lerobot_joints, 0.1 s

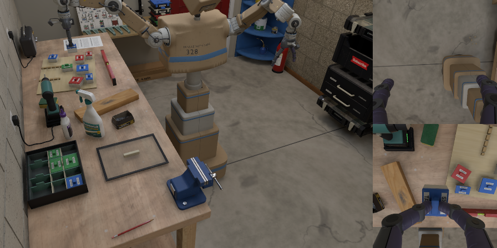R joints 13 142 -105 47 33 94 -67, -42 -741 1228, 0 0 -100, -100 3 0, 5, tips 0 -11 145, 0 11 146. L joints 142 20 -145 67 -83 55 -153, 439 356 1148, 0 0 -100, 0 -100 0, 126, tips 0 75 146, 0 -74 147. Torso joints 501. Base. Camera 1669 -799 1965, -71 32 -63, 39 92 2
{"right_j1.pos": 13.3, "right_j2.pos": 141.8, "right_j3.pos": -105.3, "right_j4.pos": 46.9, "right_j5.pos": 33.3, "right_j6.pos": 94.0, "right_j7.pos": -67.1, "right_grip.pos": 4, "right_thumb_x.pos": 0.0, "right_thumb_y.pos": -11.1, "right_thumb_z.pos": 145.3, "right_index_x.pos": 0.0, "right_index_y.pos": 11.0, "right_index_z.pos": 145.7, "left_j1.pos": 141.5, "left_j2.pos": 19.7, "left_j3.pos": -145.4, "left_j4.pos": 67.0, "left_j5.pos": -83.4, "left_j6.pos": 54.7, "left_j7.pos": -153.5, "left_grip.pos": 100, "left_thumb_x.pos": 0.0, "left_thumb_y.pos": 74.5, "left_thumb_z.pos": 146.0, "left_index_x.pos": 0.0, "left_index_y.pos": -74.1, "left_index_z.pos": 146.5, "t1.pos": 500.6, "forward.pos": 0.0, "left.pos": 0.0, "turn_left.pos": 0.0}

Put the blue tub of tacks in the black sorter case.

{"right_j1.pos": 13.3, "right_j2.pos": 141.8, "right_j3.pos": -105.3, "right_j4.pos": 46.9, "right_j5.pos": 33.3, "right_j6.pos": 94.1, "right_j7.pos": -67.1, "right_grip.pos": 0, "right_thumb_x.pos": 0.0, "right_thumb_y.pos": 10.4, "right_thumb_z.pos": 133.7, "right_index_x.pos": 0.0, "right_index_y.pos": -19.1, "right_index_z.pos": 127.8, "left_j1.pos": 141.5, "left_j2.pos": 19.7, "left_j3.pos": -145.5, "left_j4.pos": 67.1, "left_j5.pos": -83.4, "left_j6.pos": 54.7, "left_j7.pos": -153.5, "left_grip.pos": 100, "left_thumb_x.pos": 0.0, "left_thumb_y.pos": 74.5, "left_thumb_z.pos": 146.0, "left_index_x.pos": 0.0, "left_index_y.pos": -74.1, "left_index_z.pos": 146.5, "t1.pos": 500.5, "forward.pos": 47.2, "left.pos": -12.5, "turn_left.pos": 0.0}
